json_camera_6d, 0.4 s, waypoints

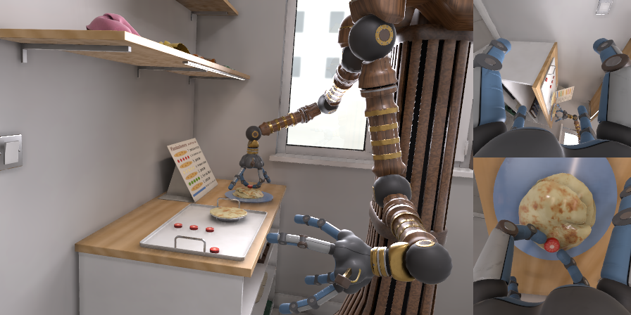R 72 155 2021, -5 99 16, -70 -15 70, 36, tips 0 -28 163, 145 0 158, 0 28 163, -146 0 158. L 133 240 892, -85 13 52, -48 -61 -63, 195, tips 0 110 179, 110 0 179, 0 -110 179, -110 0 179. Base. Camera 512, 5 -99 -16
{"right": {"position": [0.072, 0.155, 2.021], "rotation": [-0.712, 0.072, -0.699, -0.700, -0.148, 0.698], "gripper": 0.036, "thumb": [0.000, -0.028, 0.163], "index": [0.145, 0.000, 0.158], "middle": [0.000, 0.028, 0.163], "ring": [-0.146, 0.000, 0.158]}, "left": {"position": [0.133, 0.240, 0.892], "rotation": [-0.233, 0.781, -0.580, -0.478, -0.611, -0.631], "gripper": 0.195, "thumb": [0.000, 0.110, 0.179], "index": [0.110, 0.000, 0.179], "middle": [0.000, -0.110, 0.179], "ring": [-0.110, 0.000, 0.179]}, "base": [0.000, 0.000, 0.000]}

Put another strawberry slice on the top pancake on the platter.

{"right": {"position": [0.072, 0.155, 2.019], "rotation": [-0.712, 0.072, -0.699, -0.700, -0.148, 0.698], "gripper": 0.036, "thumb": [0.000, -0.028, 0.163], "index": [0.145, 0.000, 0.158], "middle": [0.000, 0.028, 0.163], "ring": [-0.146, 0.000, 0.158]}, "left": {"position": [0.133, 0.240, 0.892], "rotation": [-0.232, 0.781, -0.580, -0.479, -0.611, -0.630], "gripper": 0.195, "thumb": [0.000, 0.110, 0.179], "index": [0.110, 0.000, 0.179], "middle": [0.000, -0.110, 0.179], "ring": [-0.110, 0.000, 0.179]}, "base": [0.000, 0.000, 0.000]}
